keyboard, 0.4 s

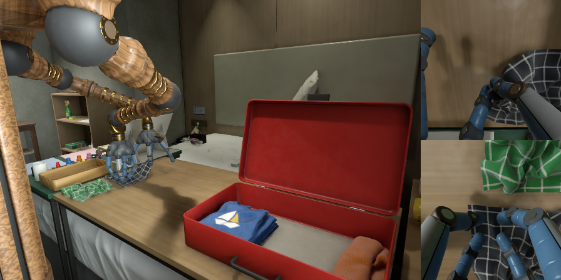R -447 453 1242, 0 100 0, -12 0 99, 35, tips 0 -27 179, 27 0 179, 0 27 179, -27 0 179. L -340 434 1394, 0 100 0, 12 0 -99, 0, tips 0 11 182, 116 0 177, 0 -6 182, -115 0 177. Base. Camera 502, -1 23 97, 100 4 0

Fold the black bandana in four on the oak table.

R> d9 f10 s3 e1
